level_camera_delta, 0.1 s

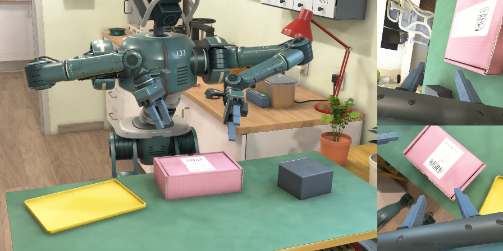R -67 515 1546, 42 89 -15, -32 -1 -95, 55. L 151 542 1564, -3 45 -89, -13 88 45, 60. Base. Camera 697, 1 32 95, 100 -2 0

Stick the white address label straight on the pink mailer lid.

R497498501500500500505 L500500500
